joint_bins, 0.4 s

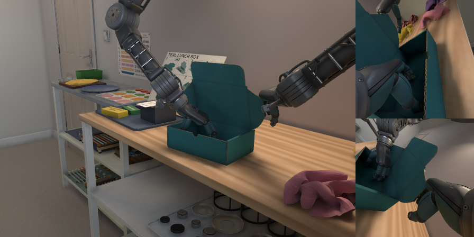R joints -2 65 -101 110 -110 -49 109, 66 -159 988, 46 26 -85, 36 82 45, 30, tips 15 24 125, 21 69 125, 4 70 125, -12 70 122. L joints -26 35 -79 94 -69 -41 69, -34 48 877, 11 7 -99, -60 80 -1, 70, tips 12 -3 124, 18 -86 125, 4 -89 126, -13 -90 122. Torso joints 745. Base. Camera -777 -700 1250, 64 72 -27, 75 -66 0

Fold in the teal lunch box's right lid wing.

90 85 134 102 143 67 96 79 128 128 128 128 128 128 128 128 128 128 128 128 128 128 128 128 128 128 128 186 130 127 128 129 126 128 128 128 128 128 128 128 128 128 128 128
